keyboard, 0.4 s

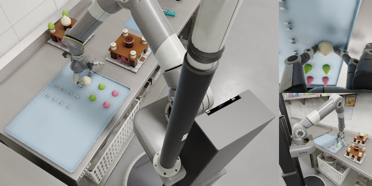R -275 1003 773, 0 100 0, 49 0 87, 55, tips 0 -40 176, 30 123 159, 0 39 178, -30 125 157. Base. Camera 1031, 1 83 56, 100 -1 0

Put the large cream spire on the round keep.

> r1 x22 thumb 0 7 -3 index 0 -9 7 middle 0 -12 -5 ring 0 -7 6
